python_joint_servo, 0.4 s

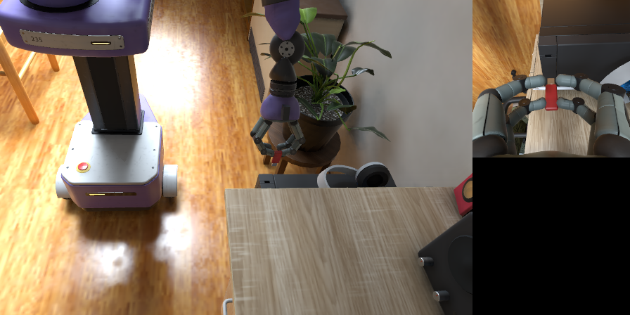R joints -99 74 -33 94 17 15 -17, 301 485 627, 45 1 -89, 0 100 1, 12, tips 18 -14 130, 18 14 131, -18 15 131, -18 -15 131. Torso joints 491. Camera 808 268 1240, -62 15 -77, 9 99 12
arm.servo_j([-1.722, 1.284, -0.569, 1.638, 0.295, 0.255, -0.301])
arm.gripper.move(0.012)
arm.move_thumb(0.018, -0.014, 0.130)
arm.move_index(0.018, 0.014, 0.131)
arm.move_middle(-0.018, 0.015, 0.131)
arm.move_ring(-0.018, -0.015, 0.131)
torso.move(0.491)

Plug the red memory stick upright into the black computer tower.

arm.servo_j([-1.724, 1.327, -0.567, 1.615, 0.300, 0.242, -0.285])
arm.gripper.move(0.013)
arm.move_middle(-0.018, 0.005, 0.125)
arm.move_ring(-0.018, -0.005, 0.125)
